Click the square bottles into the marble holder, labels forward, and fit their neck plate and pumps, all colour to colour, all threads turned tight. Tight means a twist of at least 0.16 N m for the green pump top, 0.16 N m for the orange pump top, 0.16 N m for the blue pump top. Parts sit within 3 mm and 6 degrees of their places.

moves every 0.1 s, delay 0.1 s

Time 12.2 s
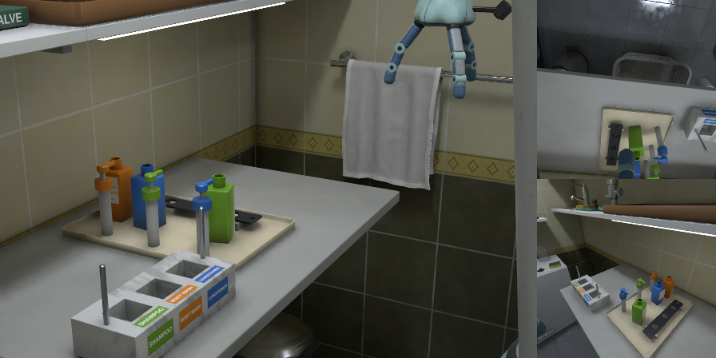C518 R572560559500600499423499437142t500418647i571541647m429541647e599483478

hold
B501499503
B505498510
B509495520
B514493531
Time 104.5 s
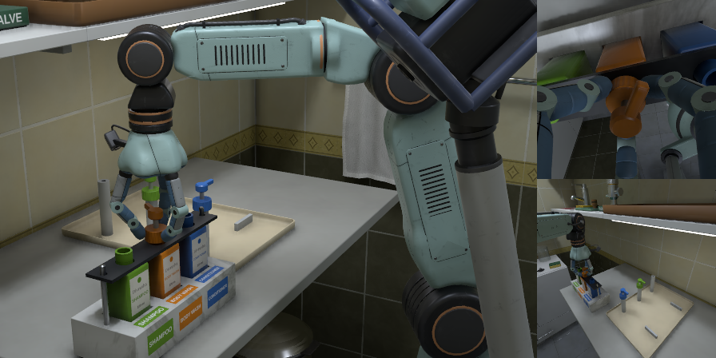C518 R463604506501600500595499532028t500478645i519510645m481511645e549548511

Rt500499500i500499500m501500500
Rt500498500i502501500m498501500
Rt500497500i502501500m497501500
R500502499i501501500
hold
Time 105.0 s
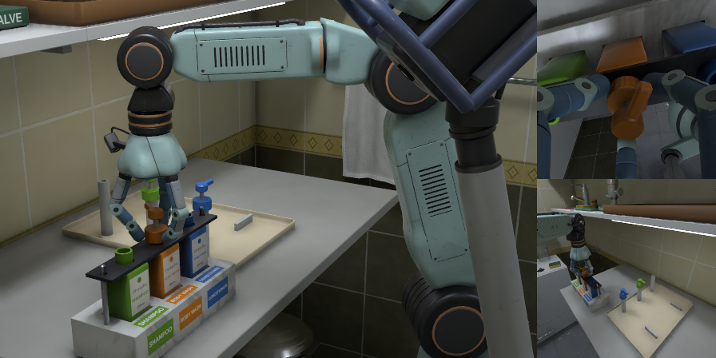C518 R463605506501600500595499532034t500475645i522511645m478512645e549548511

R500491500500498500500
R500476500500494500500
R501468500500490500500
R501470500500485500500t500499500i501501500m499501500
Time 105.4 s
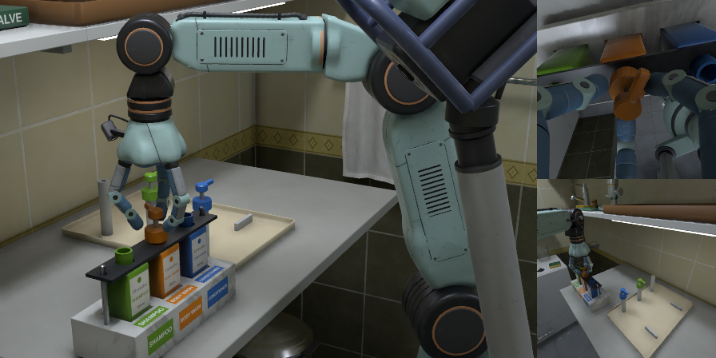C518 R463598506501600500593499538035t500474645i522511645m478513645e549548511

R500480501500475500500t500498501i502502501m499501501
R500492501500461499500t500498501m498501501
R500499500500452499500t500498501i502502501
R500500500499449500500
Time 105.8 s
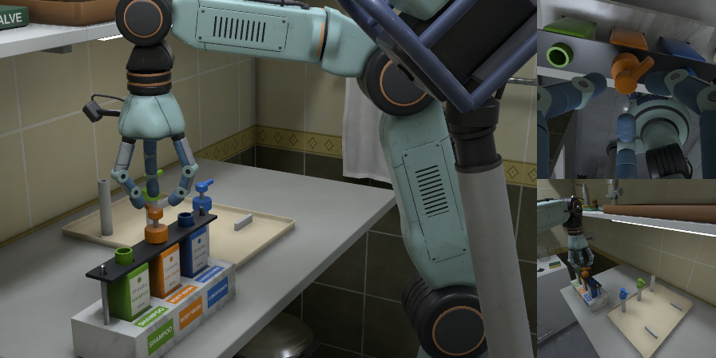C518 R463591506501600500565499576039t500472646i524513646m476514646e547548511

R500500500499448500500
R500500500500448500500
R500500500500448500500m499501500
R500500500500449500500
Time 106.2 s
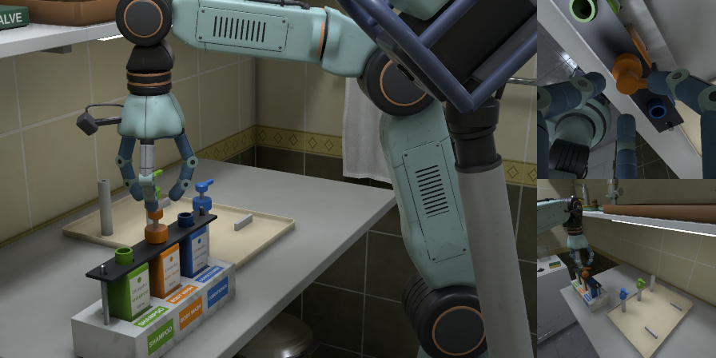C518 R463591506501600500493500600040t500472646i525514646m476514646e547548511

R500500500500448500500
R500500500500448500500
R500500500500448500500
R500500500500448500500
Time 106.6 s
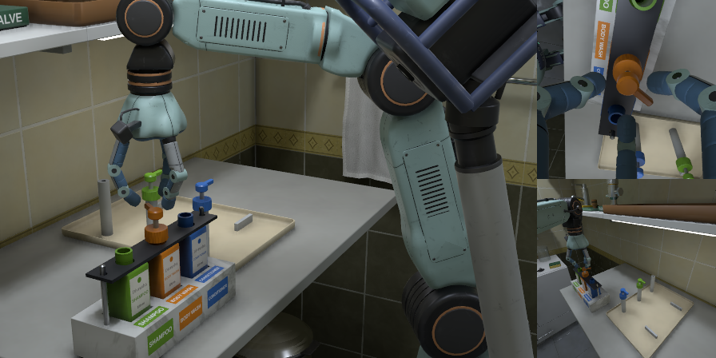C518 R463591506501600500424501565041t500472646i525514646m475515646e547548511

R500500500500449499500
R500500500500449499500
R500500500500449500500
R500500500500448500500
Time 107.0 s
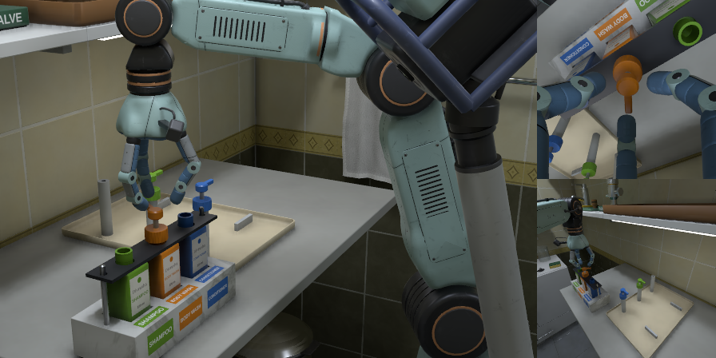C518 R463591506501600500400501492041t500472646i525514646m475515646e547548511

R500500500500449500500
R500500500500447500500
R500500500500449500500
R500500500500448500500
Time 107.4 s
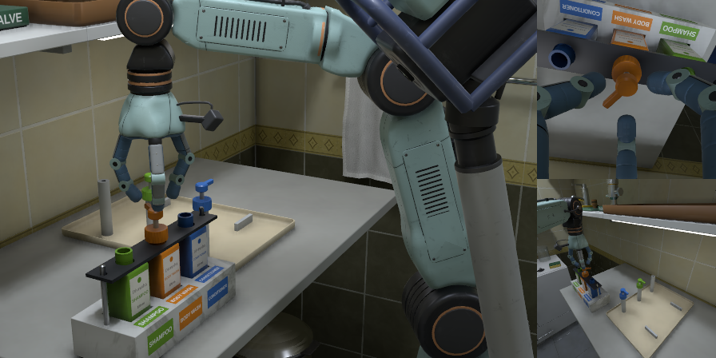C518 R463591506501600500435500424041t500472646i525514646m475515646e547548511

R500500500500448500500
R500500500500448500500
R500500500500448500500
R500500500500449500500
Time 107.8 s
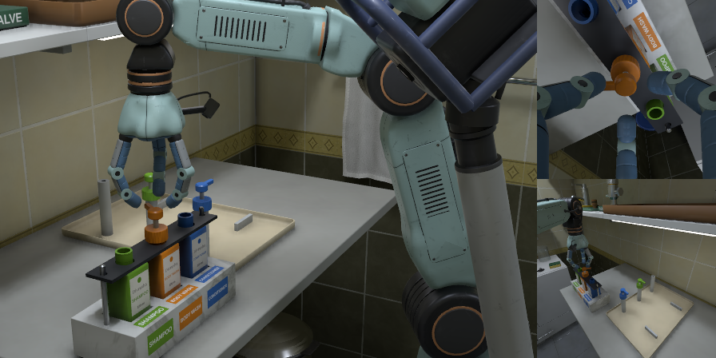C518 R463591506501600499508499400041t500472646i525514646m475515646e547548511

R500500500500448500500
R500500500500449500500
R500506500500457500500
R500516500500469500500
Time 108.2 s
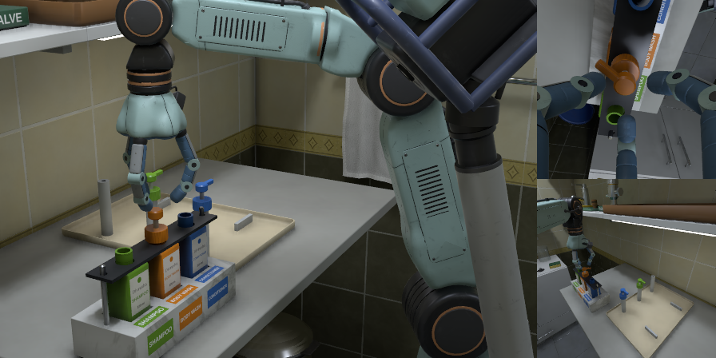C518 R463592506501600499579499439041t500472646i525514646m475515646e547548511

R500522500500479500500
R500521500500484500500
R500518500500487500500
R500512500500492501500
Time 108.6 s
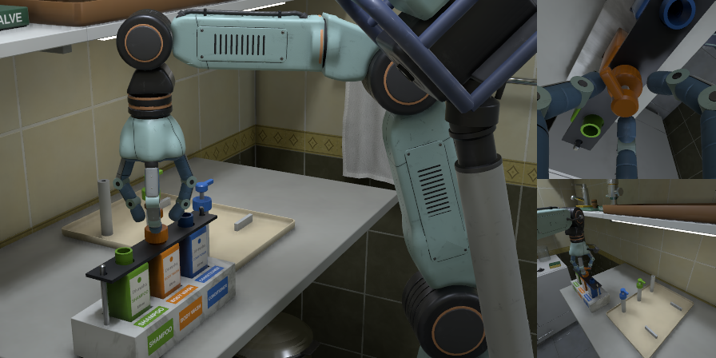C518 R463601506501600499593498463041t500472646i525514646m475515646e549548511

R500507500
R500503500500499500500
hold
hold
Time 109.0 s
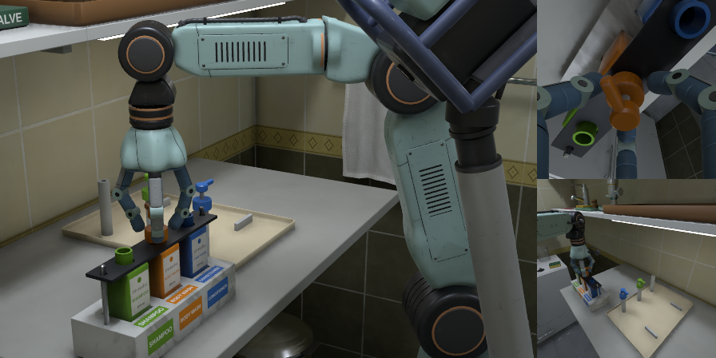C518 R463603506501600499594499466041t500472646i525514646m475515646e549548511

hold
Rt500511500i490495500m510494500
R500502501501501500500
Rt500502500i496498500m504497500
R500503500t500501498i498499498m501499498
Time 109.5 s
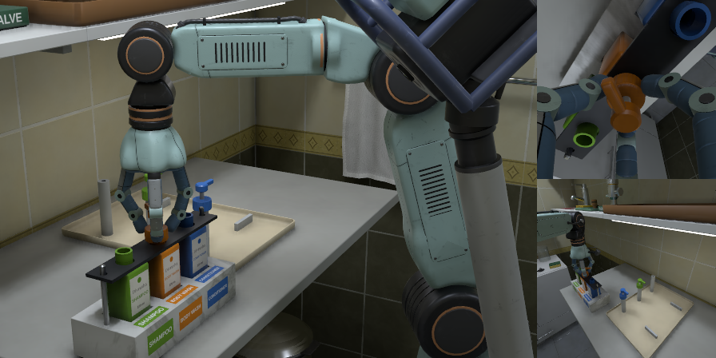C518 R463603506501600500594499465029t500477648i519511647m480512647e549548511

Rt500505496i494496495m506497495
R500503500t500508496i492495495m508496495
Rt500507497
R500502500500504500500i494496497m507496497
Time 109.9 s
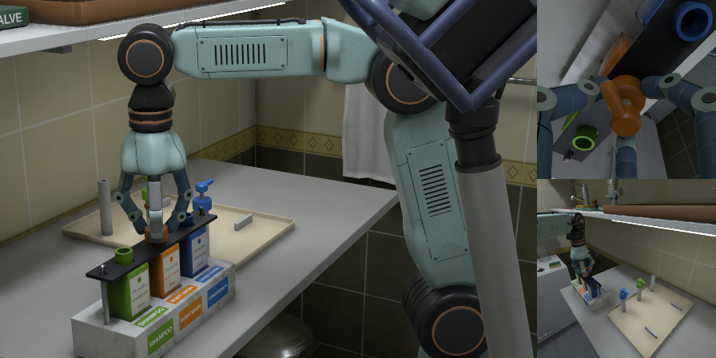C518 R463604506501600500594499465028t500478645i518511645m481511645e549548511

R500502500500523500500
R500502500500543500500
R500502500500552500500
R500502500500554500500
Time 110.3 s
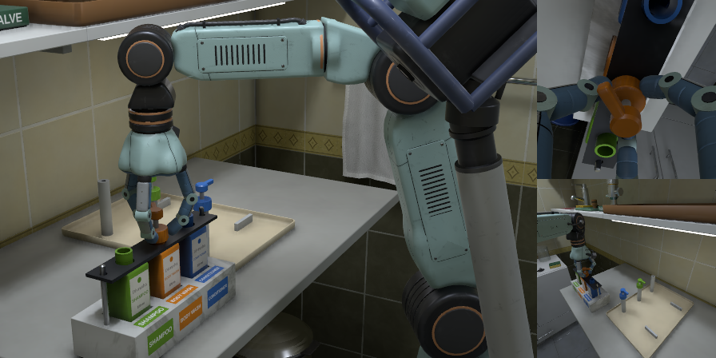C518 R463604506501600500570499429028t500478645i519510645m481512645e549548511

R500502500500554501500
R500503500500554501500
R500503500500555500500i492497497m506494497
R500503500500554500500
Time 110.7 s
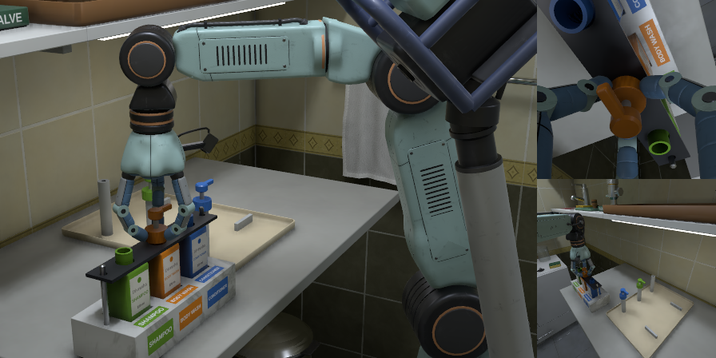C518 R463604506500600500495500400028t500478645i519510645m481512645e550548511

R500503500500554500500
R500502501500555500500
R500502501500555500500
R500503501500555500500
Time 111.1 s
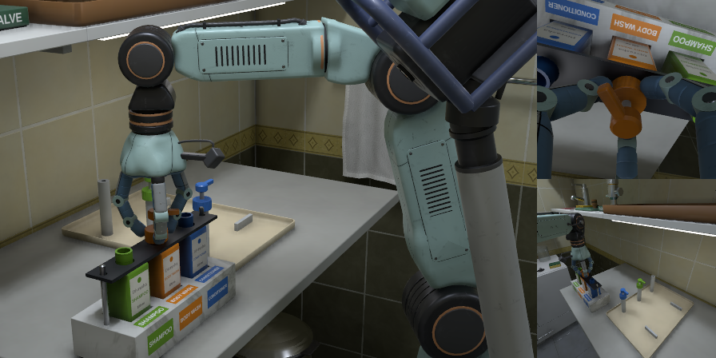C518 R463604506501600501418501443028t500478645i519511645m481512645e549548511

R500503501500555501500
R500502501500554501500
R500502501500554500500m505493498
R500503501500555500500
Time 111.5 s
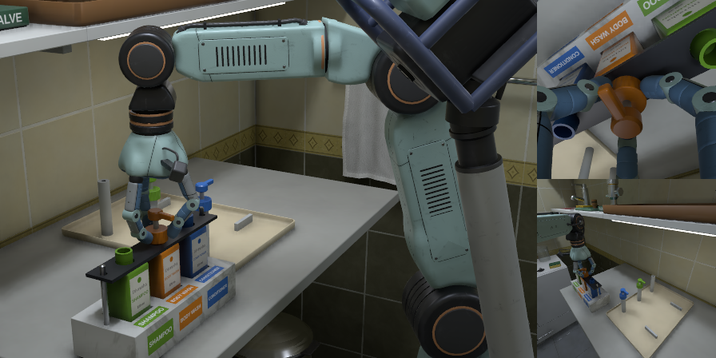C518 R463605506500600501401500510028t500478645i519511645m481512645e550548511

R500502501500555500500
R501502501500554500500
R500503501500555501500
R501502501500555501500
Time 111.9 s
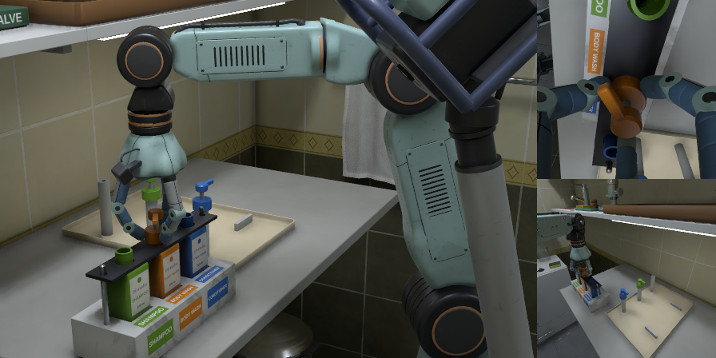C518 R463605506501600500440500580028t500478645i519510645m481511645e549548511

R501502500500554500500
R500503500500555500500
R501503500500555500500
R501502500500555500500
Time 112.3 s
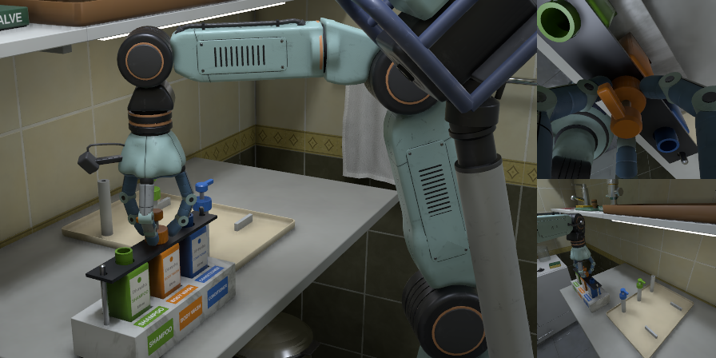C518 R463605506501600500517500599028t500478645i519510645m481511645e549548511

R500502500500555500500
R501503500500553500500
R501502500500546500500
R500502500500537500500
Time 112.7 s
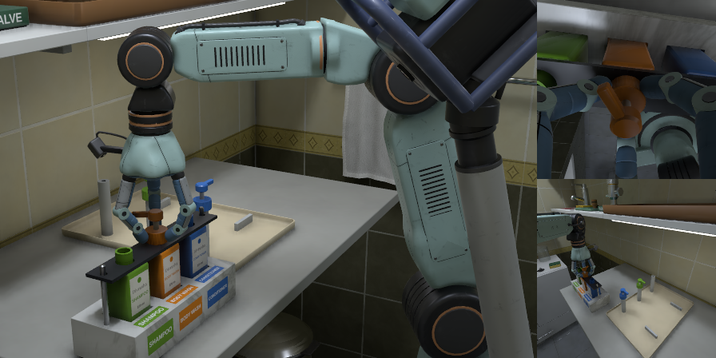C518 R463605506501600500582499557028t500478645i519510645m481511645e549548511

R500502500500522500500
Ri493498498m506494497
hold
hold
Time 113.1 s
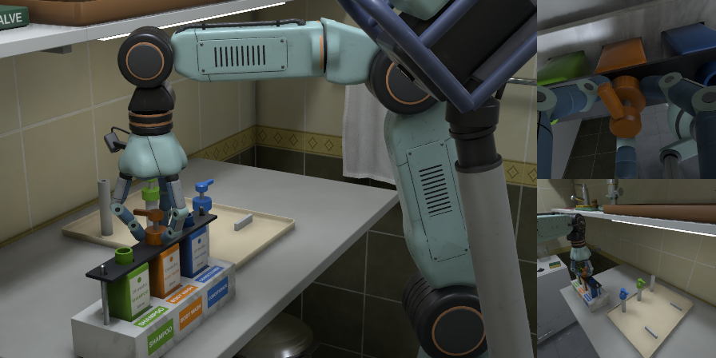C518 R463605506501600500594499533028t500478645i519510645m481511645e549548511

Rt500503499i496499499m503497499
Rt500500499i500499500m501500500
Rt500498500i502501500m498501500
Rt500497500i502502500m498501500
R500502500t500498500
Rt500499500i501501500
R500491500500498500500t500499501i502501501m498501501
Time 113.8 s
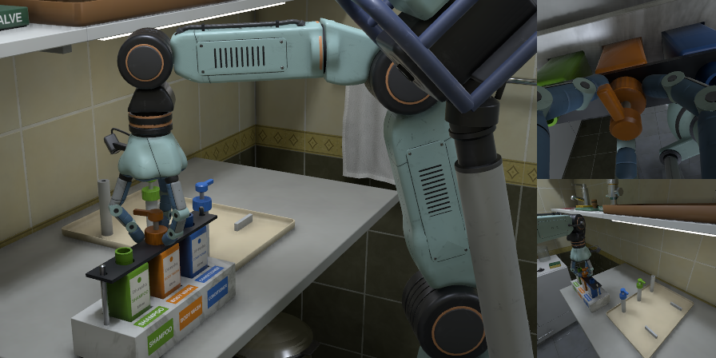C518 R463605506501600500594499533033t500474645i521512645m479512645e549548511

R500476500500495500500t500498501i503502501m497502501
R501468500500490500500t500498501
R501471499500485500500i502501501
R500480499500474500500
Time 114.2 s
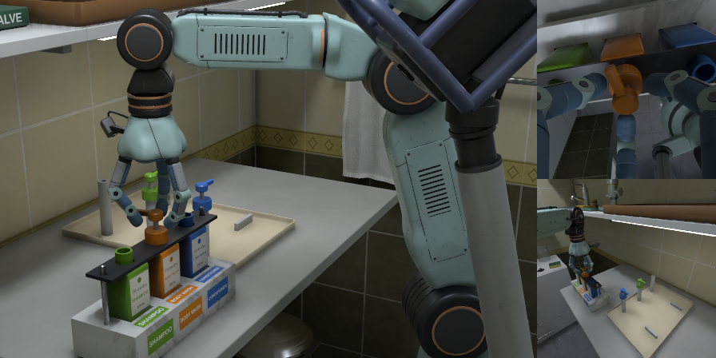C518 R463597506501600500591499540038t500473646i523513646m476513646e548548511

R500492500500459500500t500499500
R500498500500449500500
R500500500500446499500
R500500500500445499500
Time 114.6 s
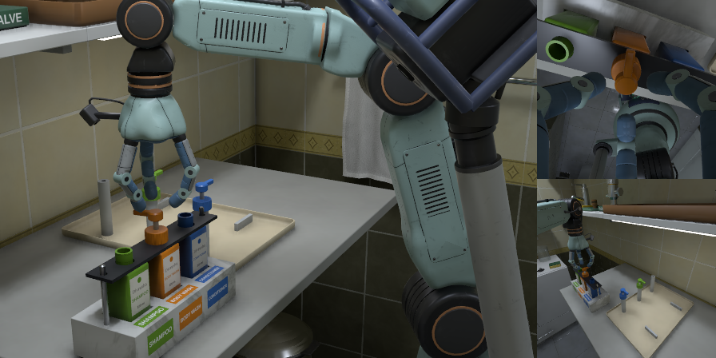C518 R463592506501600500546500589040t500472646i524514647m476514646e547548511

R500500500500446500500
R500500500500445500500
R500500500500446500500
R500500500500446500500
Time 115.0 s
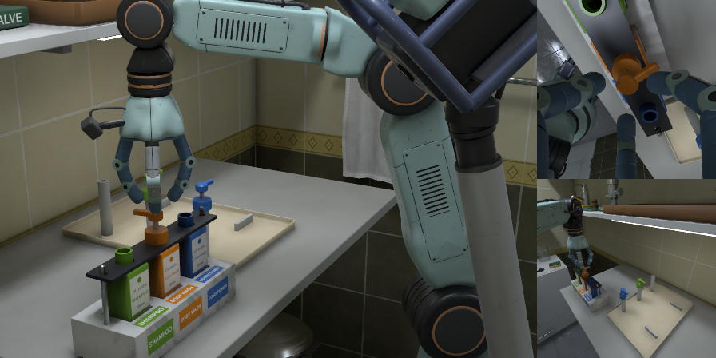C518 R463592506501600500476500597040t500471646i524514647m476514646e547548511

R500500500500446499500
R500500500500446499500
R500500500500445500500
R500500500500446500500
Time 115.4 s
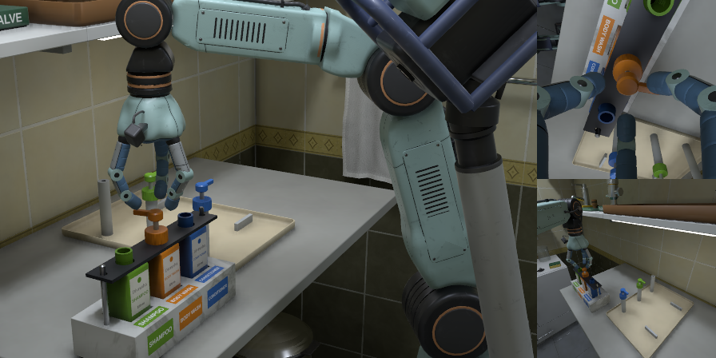C518 R463592506501600500413501548040t500471646i524514647m476514646e547548511

R500500500500445500500
R500500500500445500500
R500500500500446499500
R500500500500447499500
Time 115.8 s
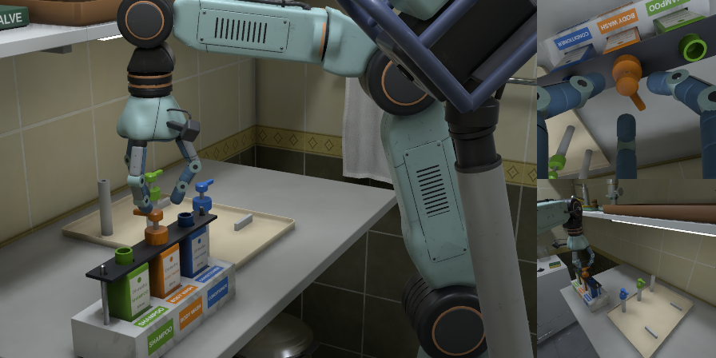C518 R463592506500600500405500468040t500471646i524514647m476514646e548548511

R500500500500446500500
R500500500500446500500
R500500500500445500500
R500506500500454500500
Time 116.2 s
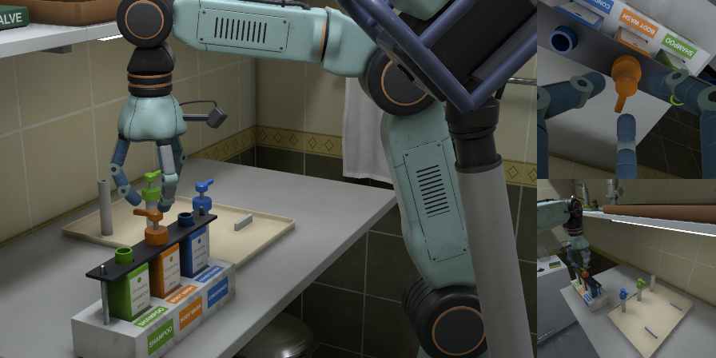C518 R463592506501600500459500409040t500471646i524514647m476514646e547548511

R500516500500469500500
R500521500500479500500
R500522500500484500500
R500518500500488500500
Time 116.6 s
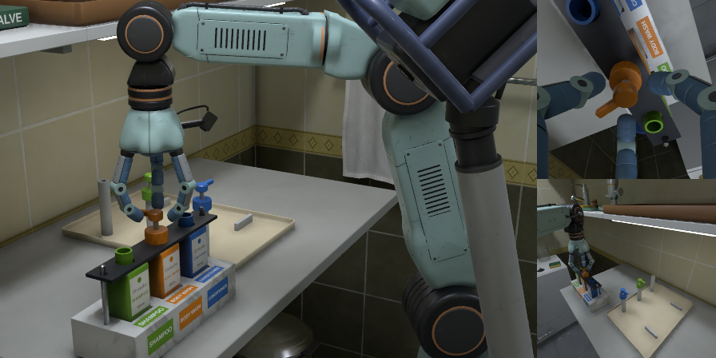C518 R463597506501600499510499401040t500471646i524514647m476514646e549548511

R500512500500492500500
R500506500
hold
R500501500
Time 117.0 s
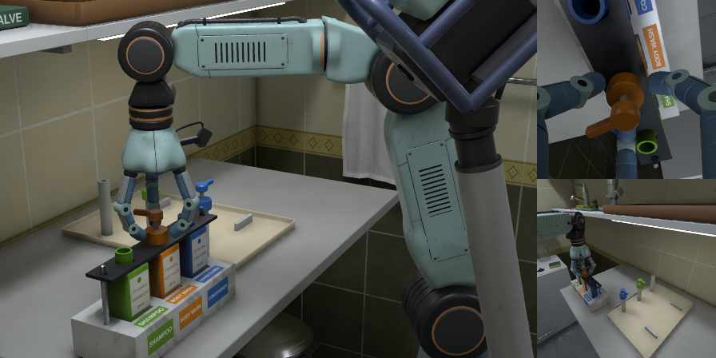C518 R463603506501600499523499403040t500471646i524514647m476514646e549548511

hold
hold
R499501500t500511500i490495500m510495500
R499502500
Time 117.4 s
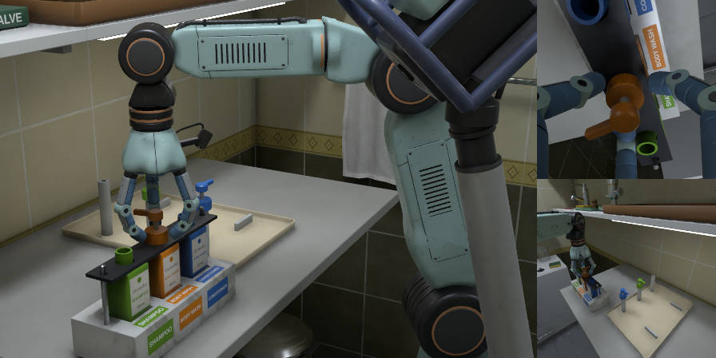C518 R463603506501600499523499403040t500471646i524514647m476514646e549548511

R499502500500499500500t500503499i495497498m504498499
R500502500t500510494i486491491m514491491
R500503500t500521488i473484481m527484481
R500503500t500528484i467481474m533481474
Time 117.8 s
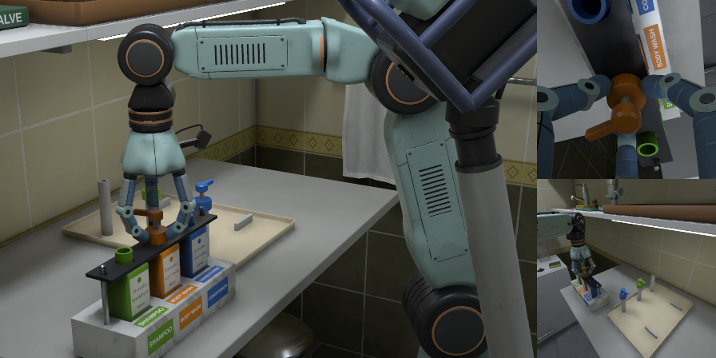C518 R463604506501600499524499403028t500477646i519511646m481511646e549548511

Rm532482476
R500502500500504500500t500526485i468481476
R500502500500523500500
R500502500500543500500m531482477
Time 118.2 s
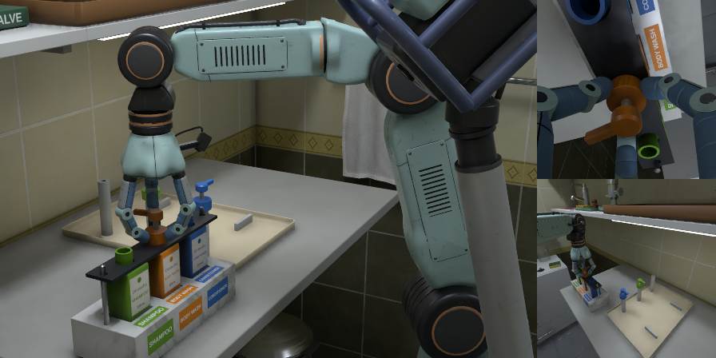C518 R463605506501600499522499402025t500479645i518510645m482510644e549548511

R500503500500552500500
R500503500500554500500
R500503500500555500500
R500504500500555500500
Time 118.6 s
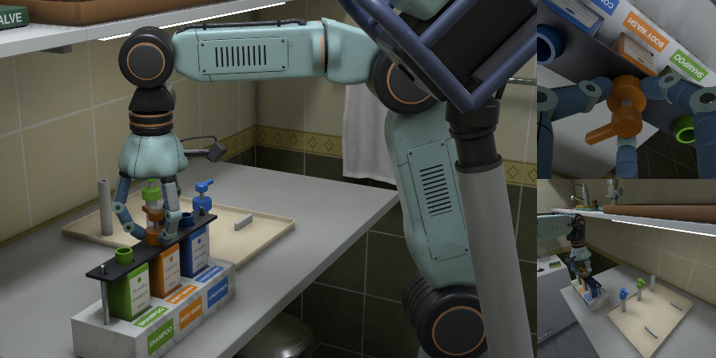C518 R463605506500600500444500417025t500479645i518510645m482511644e549548511

R500504500500555500500
R500505500500554500500
R500505500500555500500
R500504500499553500500
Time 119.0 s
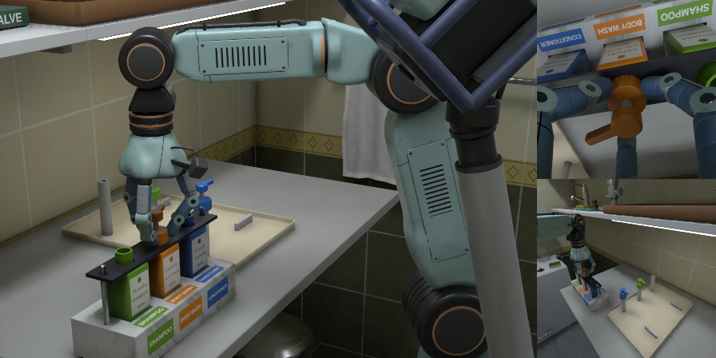C518 R463605506500600500403500475025t500479644i518510645m482511644e549548511

R500505500499553500500
R500505500500553500500
R500504500500547499500
R500504500500538499500
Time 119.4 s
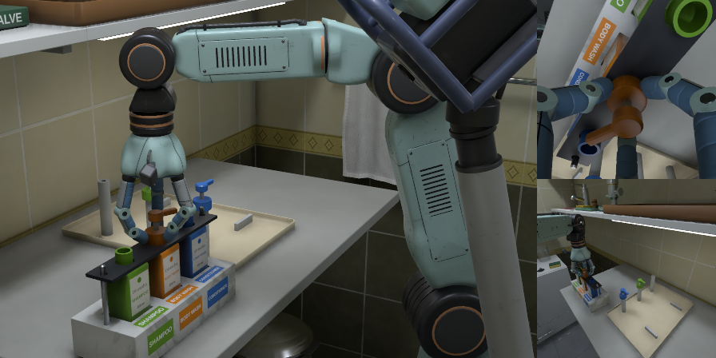C518 R463605506500600500414500551025t500479644i518510645m482511644e550548511

R500504500500522500500
hold
hold
hold
